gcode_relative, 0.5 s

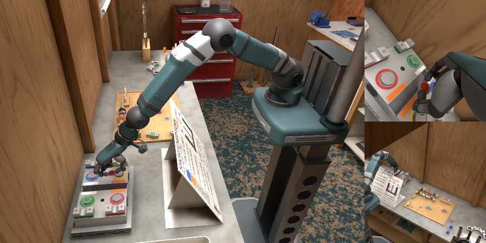R 705 190 139, -1 0 -100, 96 26 -1, 13, tips 17 27 107, 18 65 108, 6 44 63. Base. Camera 533 873 846, -8 -81 -58, -100 9 2

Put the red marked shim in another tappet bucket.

G91 G1 X-16.0 Y51.4 Z-26.7 A-0.4 B0.1 C4.7 S0.0
